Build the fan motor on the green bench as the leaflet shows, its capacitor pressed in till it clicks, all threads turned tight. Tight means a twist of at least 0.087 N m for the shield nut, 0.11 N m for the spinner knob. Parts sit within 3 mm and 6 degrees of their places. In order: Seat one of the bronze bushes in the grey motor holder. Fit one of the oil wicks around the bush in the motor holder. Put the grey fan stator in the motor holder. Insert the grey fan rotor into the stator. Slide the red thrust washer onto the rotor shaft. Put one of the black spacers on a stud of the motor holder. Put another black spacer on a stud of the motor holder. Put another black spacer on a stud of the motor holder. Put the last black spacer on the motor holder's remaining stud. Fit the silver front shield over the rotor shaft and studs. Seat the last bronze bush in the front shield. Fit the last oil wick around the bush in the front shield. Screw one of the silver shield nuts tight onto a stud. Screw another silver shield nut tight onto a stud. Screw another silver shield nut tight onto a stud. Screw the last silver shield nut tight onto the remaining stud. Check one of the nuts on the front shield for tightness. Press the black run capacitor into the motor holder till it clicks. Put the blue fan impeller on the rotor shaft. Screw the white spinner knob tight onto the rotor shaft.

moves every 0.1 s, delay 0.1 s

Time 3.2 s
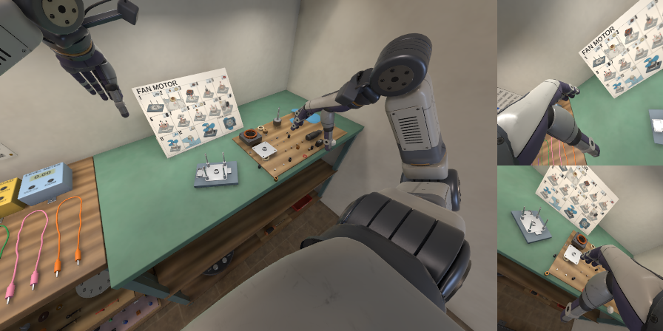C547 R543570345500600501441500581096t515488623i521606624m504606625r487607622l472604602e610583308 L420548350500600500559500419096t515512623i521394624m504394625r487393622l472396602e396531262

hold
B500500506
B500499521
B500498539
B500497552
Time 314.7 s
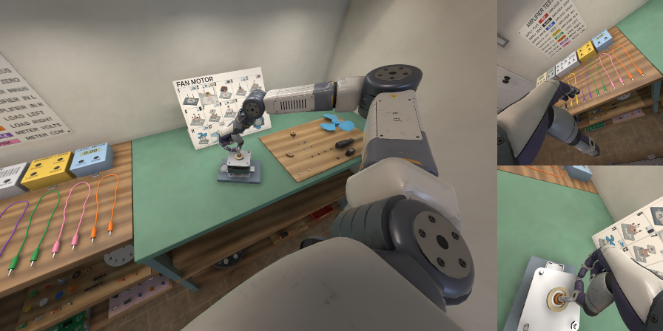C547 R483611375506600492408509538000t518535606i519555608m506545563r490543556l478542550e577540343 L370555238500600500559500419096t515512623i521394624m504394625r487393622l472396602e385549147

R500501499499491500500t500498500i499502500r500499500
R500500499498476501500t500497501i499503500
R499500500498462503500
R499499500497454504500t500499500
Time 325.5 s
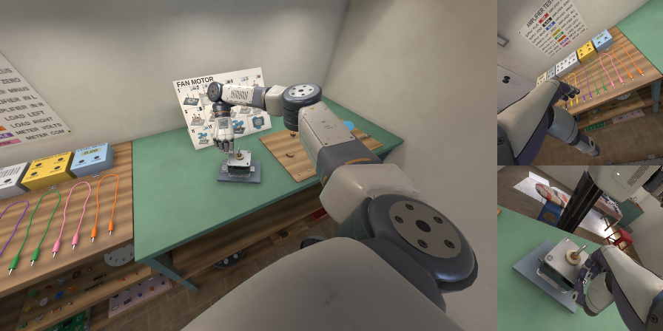C547 R483611373507599492505492400001t517534606i519555608m506544574r490540566l479539559e535553352 L370556238500600500559500419096t515512623i521394624m504394625r487393622l472396602e385549147

R500501502504554495500i501495498m500500497r500500497l500500497
R501500502504561495500t501505498i501494497m500500497r500500497e561492495
R501500502504565495500m500500497l501501498
R502501502504566495500t501506497i501493496m500500497r500501497l501501498e564487486
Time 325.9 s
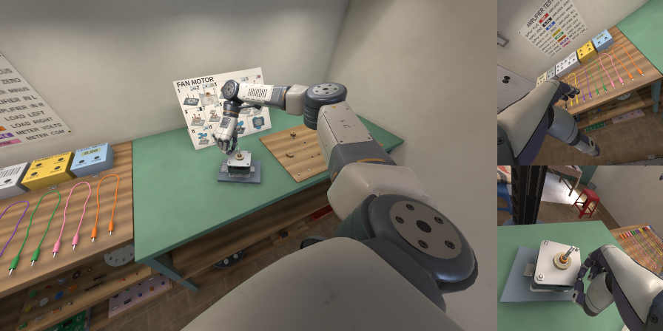C547 R483612374508599493445498417000t518534606i519555608m506544570r490540562l479539556e552552351 L370556238500600500559500419096t515512623i521394624m504394625r487393622l472396602e386549147

R502501502504562496500
R502501501505557496500t500507497i501492496m500500497r500501498l500500498
R502501501504552496500t500508496i501491495m500500497r499501498l500500498e531482487
R502501500504548497500
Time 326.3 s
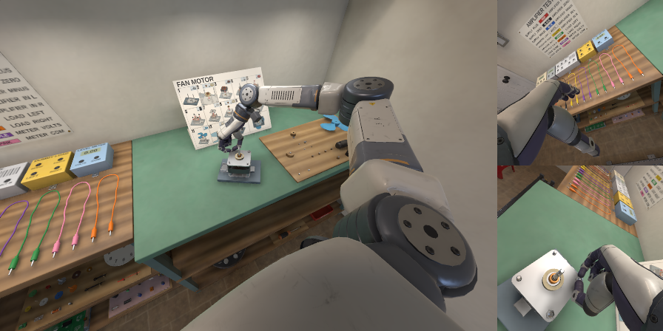C547 R483611375508599492402506482000t518535606i519555608m506544567r490541559l479540554e572547346 L370556238500600500559500419096t515512623i521394624m504394625r487393622l472396602e385549147

R502501500503542498500m500501497r500501498l500501498
R501500500502527499500
R501500500501512499500
Rr499501499l500501499
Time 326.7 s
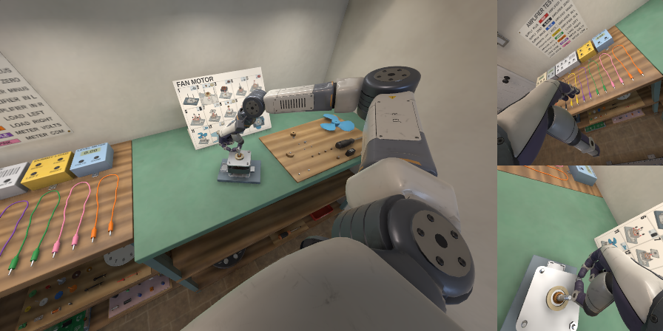C547 R483611375506599492407509535000t517535606i519555608m507545563r490542557l478541552e578541343 L370555238500600500559500419096t515512623i521394624m504394625r487393622l472396602e385549147

hold
hold
Rt500504498i501495498
R501500500500497500500t500499500i500499500r501500500l500499500
R500500500499484501500t500498500i500502500
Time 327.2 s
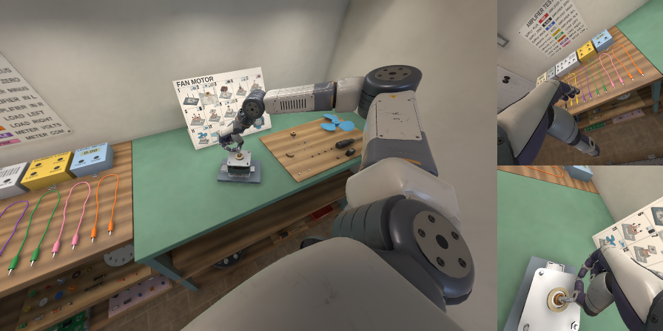C547 R483611375507599492408509538000t517535606i519555608m507545563r489543556l478542551e578540343 L370555238500600500559500419096t515512623i521394624m504394625r487393622l472396602e385549147

R500500500498470502500t500496501i499504500
R499500500497458504500t500499500
R499499500496452505500i500502500
R498498499496448505500i500502500m500499505r500498503l501500501
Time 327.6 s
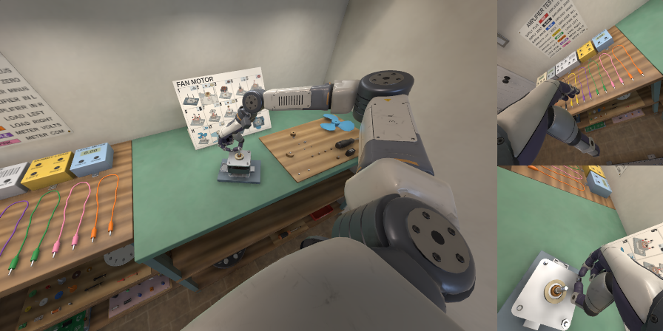C547 R483611375507599492401508506005t517532607i518558608m507545563r491543556l478541551e575544345 L370555238500600500559500419096t515512623i521394624m504394625r487393622l472396602e385549147

R498498498496442505500m500500506r500497504l501499505e457513514
R498499498496436506500m500500506r499498506l501499504
R499501498495432506500m500500506r499499505l501498504e434509512
R499502498495431506500m500499505r500499503l500499504
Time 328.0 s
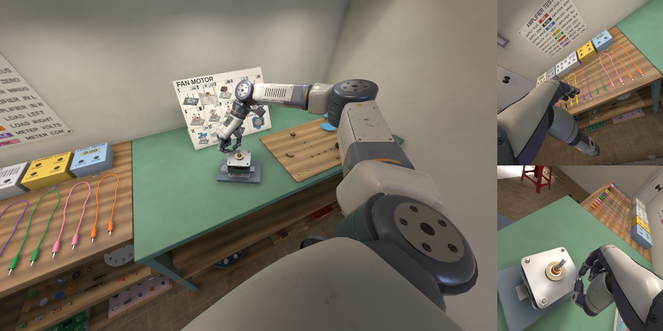C547 R483611374507599492422500437004t517533606i518560608m507545568r490540560l479540555e561550350 L370555238500600500559500419096t515512623i521394624m504394625r487393622l472396602e385549147

R500502498496432505500m500500502r500500502l500499504
R500502498496436504500m500500502r500500502l500500503e440502498
R501501499498456502500
Rr500500502
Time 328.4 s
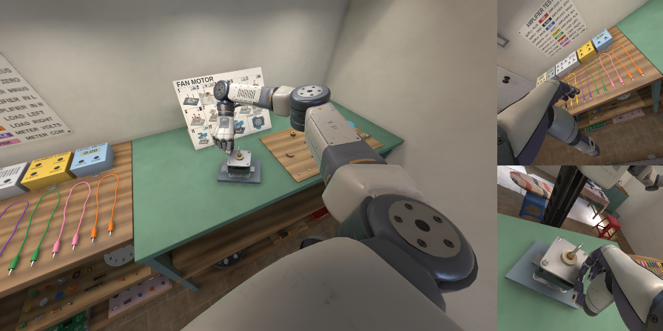C547 R483611373505599491498492400004t517533606i518561608m507544572r490540564l479539559e537553352 L370556238500600500559500419096t515512623i521394624m504394625r487393622l472396602e385549147

hold
hold
hold
Rt500505500i500495499
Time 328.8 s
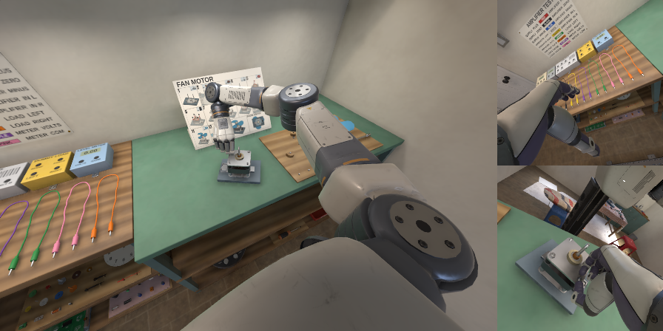C547 R483611373506599492516491402004t517533606i518561608m507544574r490540566l479539560e532552351 L370555238500600500559500419096t515512623i521394624m504394625r487393622l472396602e385549147

hold
Ri500495500
Rt500498500i500495500
Rt501501498i501497498
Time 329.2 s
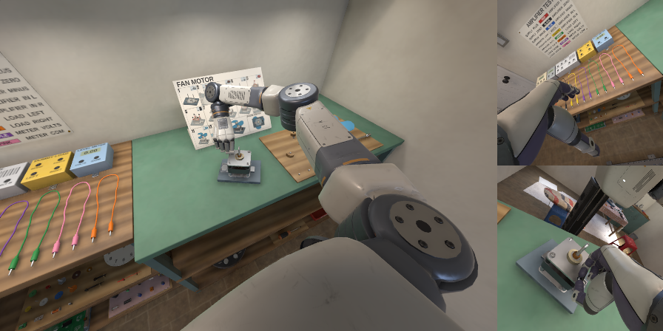C547 R483611374507599492516491402000t517535607i519557608m507544574r490540566l479539560e532552351 L370556238500600500559500419096t515512623i521394624m504394625r487393622l472396602e385549147

Rt502509494i502491494m500500498r500501498l500501498
Rt502518489i503486489m500500497r500500497l501500497
Rt502519488i503484488
Rt503520488i504482488m500500497r500500497l501501497
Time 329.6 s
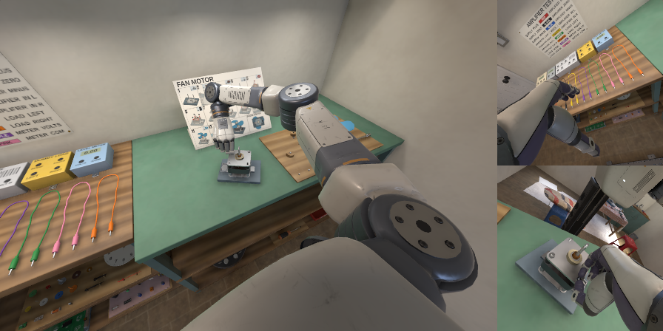C547 R483611373507599492516491402000t518535606i519555607m507544572r490540564l479539558e532552351 L370556238500600500559500419096t515512623i521394624m504394625r487393622l472396602e385549147

Rt502520488m500500497r500500497l501500498
R500500500500502500500m500500497l500500498
R500501500500506500500i504482487m500500497r500500497l500500498
R500501501501515499500
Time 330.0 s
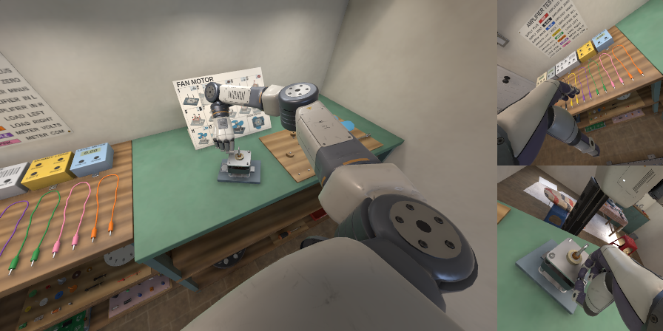C547 R483611374507599492515491402000t517535606i519555608m507544569r490540561l479539555e532552351 L370556238500600500559500419096t515512623i521394624m504394625r487393622l472396602e385549147

R500501501501525498500m500500497r500501497l500501498
R500501501502536497500
R500501502503544496500m500500497l500501498e542498501
R500501502503550496500r500501499
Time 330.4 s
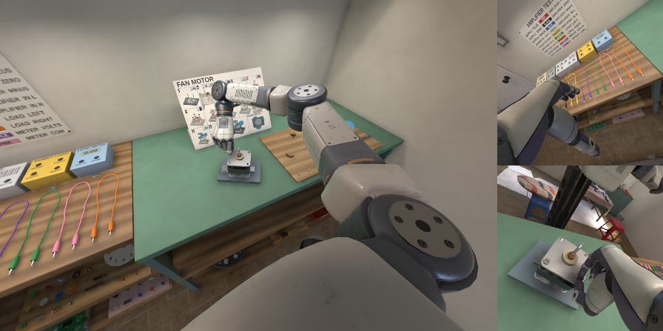C547 R483611374507599492486493401000t517535606i519555608m507544565r490540558l479540553e539553352 L370556238500600500559500419096t515512623i521394624m504394625r487393622l472396602e385549147

R500501502504553496500e553491495
R500501502503549497500m500501499r499501499l500501499
R501501502503541497500
R501501501502531498500
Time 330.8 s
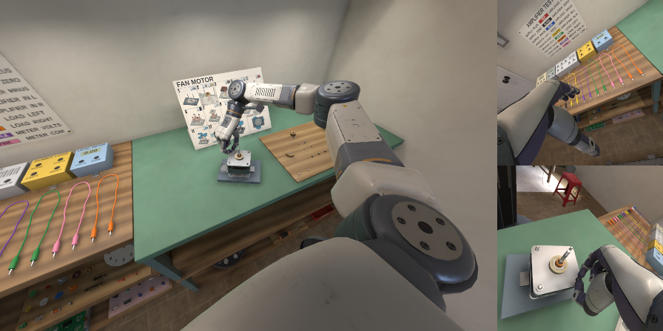C547 R482611374507599492429500429000t517535607i519555608m507544563r490541557l478541551e557550351 L370556238500600500559500419096t515512623i521394624m504394625r487393622l472396602e385549147

R501501501501520499500r500502499
R500501501501513499500
R500501501501510499500
R500501501501510499500
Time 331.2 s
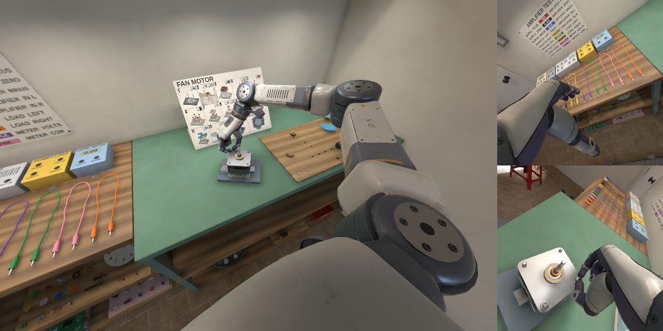C547 R483611374507599492411502455000t517535607i519555608m507545563r490543556l478542551e566549348 L370555238500600500559500419096t515512623i521394624m504394625r487393622l472396602e385549147

R501501501501510499500e507495498
R501501501500510499500 Le498501501
R501501501501510499500
R501501501501510499500
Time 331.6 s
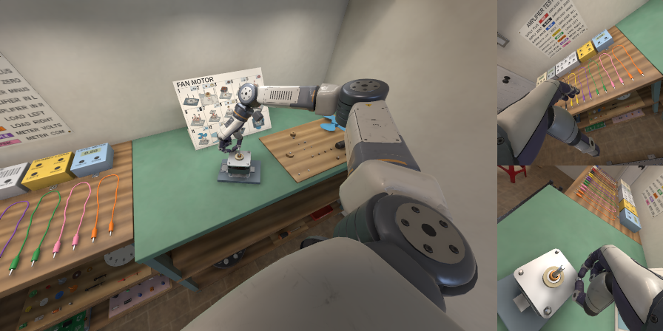C547 R483612375507599492406504467000t517535607i519555608m507545563r490543556l478542551e569548348 L370556238500600500559500419096t515512623i521394624m504394625r487393622l472396602e385549147

R501501501501510499500
R501501501500508500500
hold
hold
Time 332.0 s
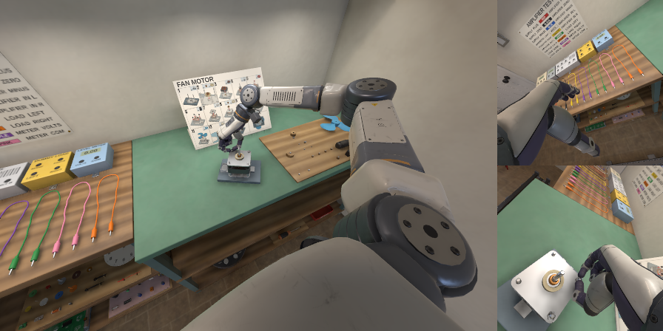C547 R483611375507599492402505479000t517535607i519555608m507545563r490543556l478542551e572548347 L370556238500600500559500419096t515512623i521394624m504394625r487393622l472396602e385550147

R500501500
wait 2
R501501500500504499500
R501501500500507499500
R501501501501510499500
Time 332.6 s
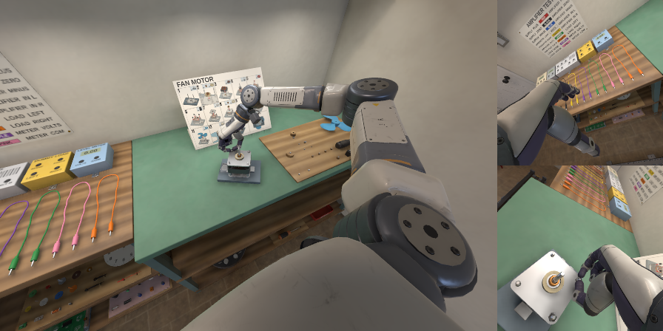C547 R483611375507599492402505482000t517535607i519555608m507545563r490543556l478542551e572548346 L370556238500600500559500419096t515512623i521394624m504394625r487393622l472396602e385550147

R501501501501510499500e504493498
R501501500501510499500
R501501500501510499500
R501501501500510499500
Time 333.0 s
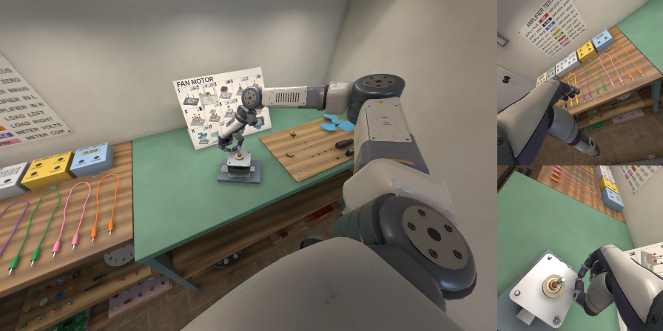C547 R483611375507599492400506495000t517535607i519555608m507545563r490543556l478542551e574545346 L370556238500600500559500419096t515512623i521394624m504394625r487393622l472396602e385550147

R501501500500510499500
hold
R500501500500503500500
hold
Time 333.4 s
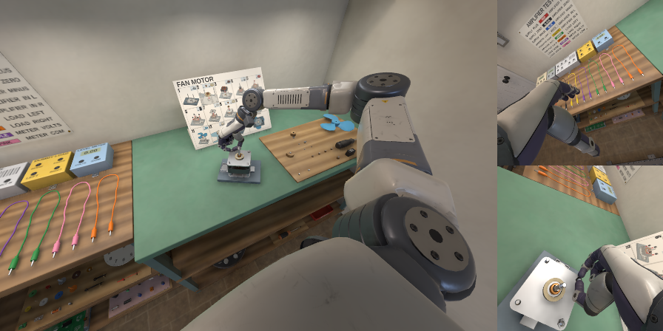C547 R483611375507599492400507505000t517535607i519555608m507545563r490543556l478542551e575544345 L370556238500600500559500419096t515512623i521394624m504394625r487393622l472396602e385550147

hold
R501501500501504500500
R501501500501507499500
R501501500501509499500
R501501501500509499500
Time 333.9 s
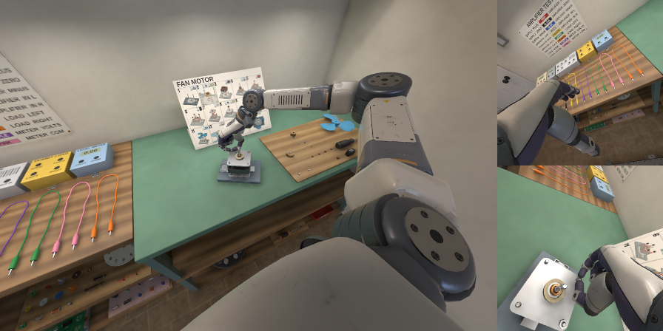C547 R483611375506599492401507510000t517535607i519555608m507545563r490543556l478542551e576544344 L370556238500600500559500419096t515512623i521394624m504394625r487393622l472396602e385550147

R501501501500510499500
R501501501501510499500
R501501500501509499500
R501501500501509500500
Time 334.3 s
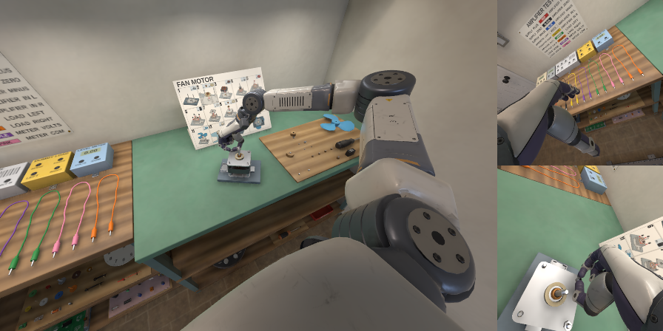C547 R483611375507599492403508522000t516535607i519555608m507545563r490543556l478542551e577543344 L370556238500600500559500419096t515512623i521394624m504394625r487393622l472396602e385550147

R501501501500506500500t505520487
hold
hold
hold
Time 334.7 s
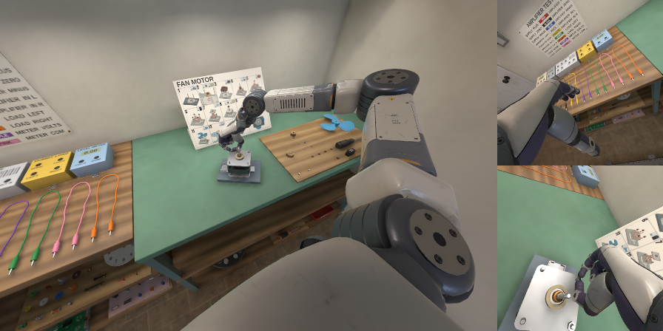C547 R483611375506599492405508529000t517535607i519555608m507545563r490543556l478542551e578542344 L370556238500600500559500419096t515512623i521394624m504394625r487393622l472396602e385550147

Rt502511494i502490494
R500501500500497500500t499500500i500499500
R500500500499484501500t500498500i500502500
R500500499498468502500t499495501i498504500
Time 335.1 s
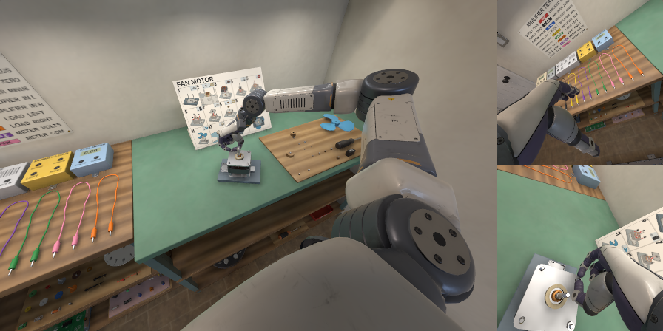C547 R483611375507599492404508527000t517535607i520555608m507545563r490543556l478542551e577542344 L370556238500600500559500419096t515512623i521394624m504394625r487393622l472396602e385550147

R499499499497453504500t500496500e483530510
R498498499496444505500t500498500
R498500499495439506500t500501499i499502500m500499504r500498504l500499503
R498501499495436506500i500502500m500499506r500499503
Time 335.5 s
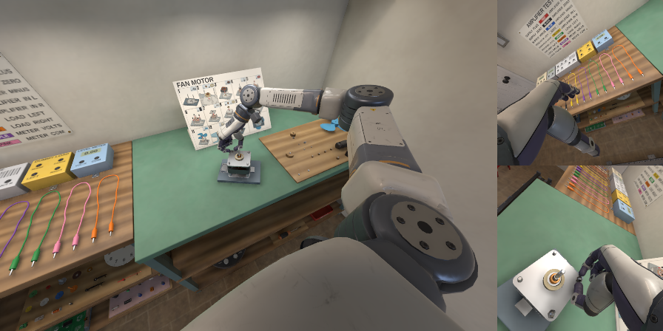C547 R483612375507599492406504467006t517531607i518559608m507545563r490543556l478542551e571551346 L370556238500600500559500419096t515512623i521394624m504394625r487393622l472396602e385550147

R498501498496451505500r500498507l501498506
R498500498498474502500t501501500m499500506r500500504l500499503
R500500500m499500506r500500504l500500503
Rr500500502l500500502
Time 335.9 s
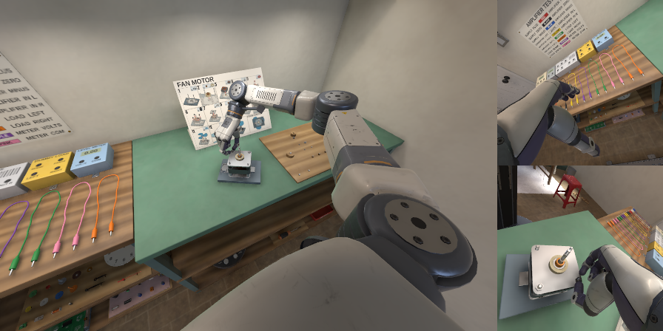C547 R483612374506599492436498423005t517533607i518561608m506544570r490541562l478540556e556556350 L370556238500600500559500419096t515512623i521394624m504394625r487393622l472396602e386550147

Rm500500502r500500502
Rt500505500i500495500m500500501r500499503l501499503
Rl501499502
Ri501495500
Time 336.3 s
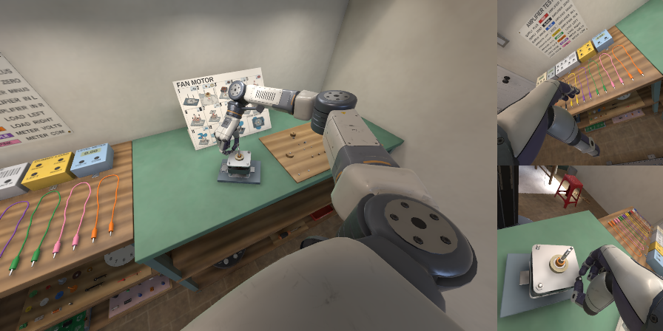C547 R483612374507599492436498423002t518535607i518559608m506544574r490541565l478539559e555556351 L370556238500600500559500419096t515512623i521394624m504394625r487393622l472396602e385550147

Rt500498500i501495500
Rt500497499i501495500
Rt500502497i500496497r500500499l500500499
Rm500500498r500500498l500500498
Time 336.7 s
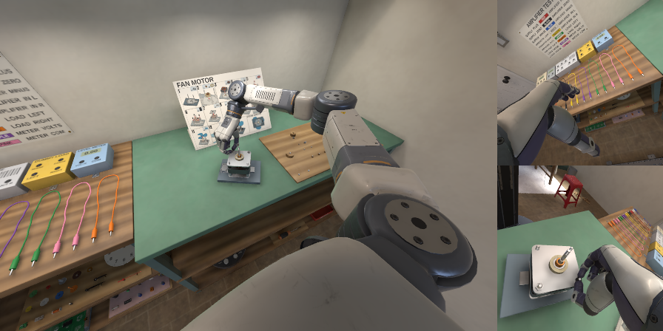C547 R482612374507599492436498423001t518533607i519554609m506544574r490540566l479539560e555556351 L370556238500600500559500419096t515512623i521394624m504394625r487393622l472396602e385550147

Rt500506498i500497497
Ri501495498m500500497r500500498l500501498
Rr500500498
Rt501506498i501493497m500500498l500501498
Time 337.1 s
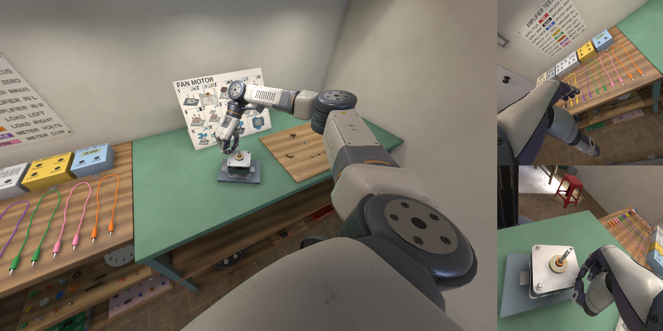C547 R482612374507599492436498423000t517535606i519555608m506544572r490540564l478539557e555556351 L370556238500600500559500419096t515512623i521394624m504394625r487393622l472396602e385550147

hold
R501501500500501500500t501508497i502492496m500500498r500501498
R501501500500504500500
R501501500500508499500t501509496i502491495l501500499
R501501500501510499500
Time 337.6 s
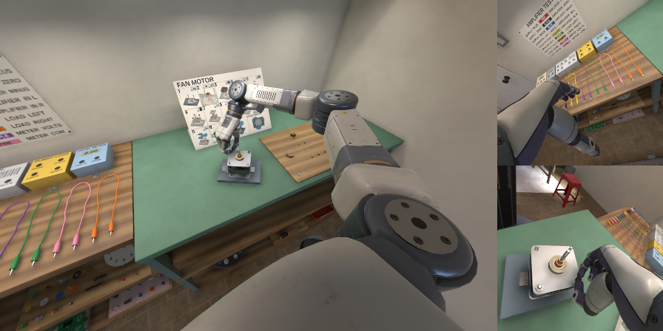C547 R483612374507599492434498425000t518535607i520555608m506544569r490541561l478540556e556556351 L370556238500600500559500419096t515512623i521394624m504394625r487393622l472396602e385550147

R501501500501511499500t501510495i500490494m500500499r500500499
R501501500501511499500t501511494i500490493l500500499
R501501501501511499500
R501501501500510499500t503512493i502488492m500500499r500500499
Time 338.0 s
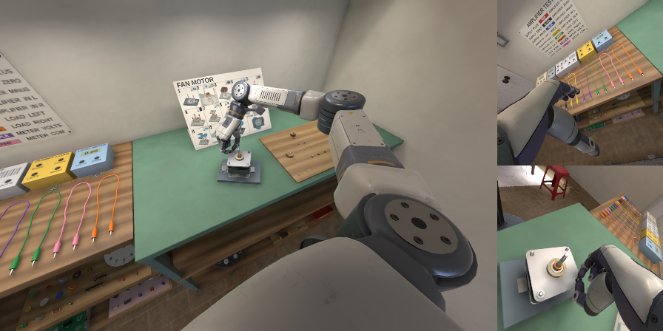C547 R482612374507599492424500435000t517535607i520555609m506544568r490541560l479540555e560556350 L370556238500600500559500419096t515512623i521394624m504394625r487393622l472396602e385550147

R501501500500510499500
R501501500501511500500t503513493i500487492m500500498r500501499l500501499
R501501500501510500500t503514492
Rt504515492i502486491r499501499
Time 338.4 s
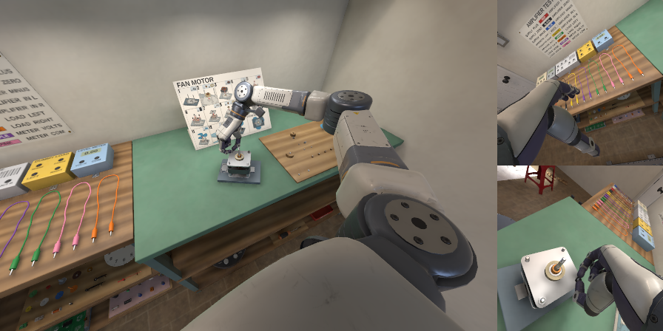C547 R482612374507599492416501446000t516535607i519555609m506544567r490542560l478541554e563556349 L370556238500600500559500419096t515512623i521394624m504394625r487393622l472396602e385550147

hold
R501501500500501500500t505516490i504485489m500501499r500500499l500500499
hold
Rt505517490i504484489r500500499
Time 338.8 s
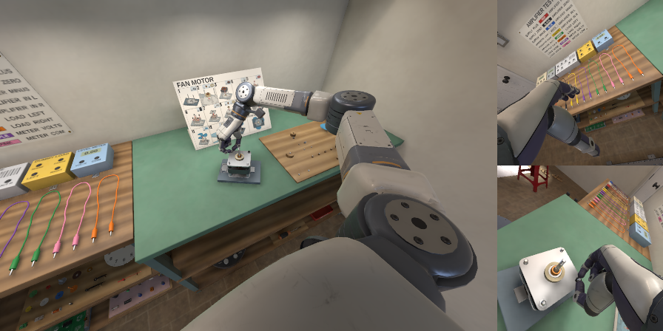C547 R483612374506599492414501449000t515535607i519555609m506544566r490542559l478541553e565555349 L370556238500600500559500419096t515512623i521394624m504394625r487393622l472396602e385550147

Ri503485490m500500499
Rt502508496i501493496
Rt500499500i500501500m500500501
Rt500497500i500503500m500500501
Rt500495500i499505500
R500501501t501496500i499508499m500500502r500500502l500500502
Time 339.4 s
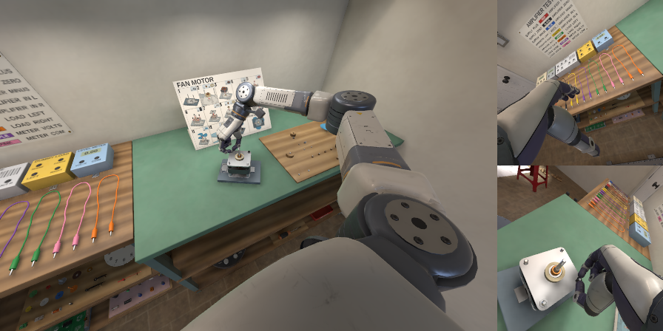C547 R483612374507599492414501449001t515534607i519556609m506545565r490542558l478541553e565556349 L370556238500600500559500419096t515512623i521394624m504394625r487393622l472396602e385550147

Rt501499500i499505499m500499505r500500504l500500503e500496500
Rt502501500m500500504l501498505
Rm500500505r500500503
Ri500499500m500500502r500500502l500500502
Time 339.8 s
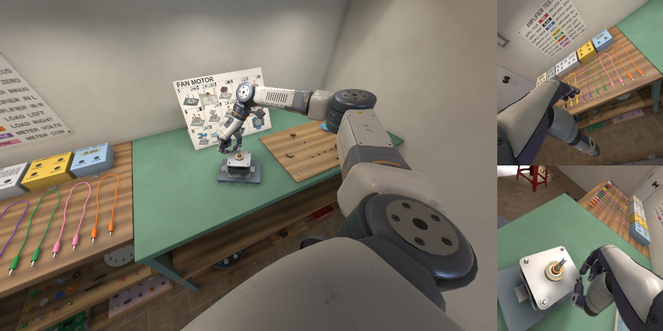C547 R483612374506599492414501449007t517531607i518563608m506544569r490542561l478541556e565554349 L370556238500600500559500419096t515512623i521394624m504394625r487393622l472396602e385550147

Rm500500502r500500502l500500502
R500498500m500500502r500500502
R500494500
R500488500m500500502r500499501
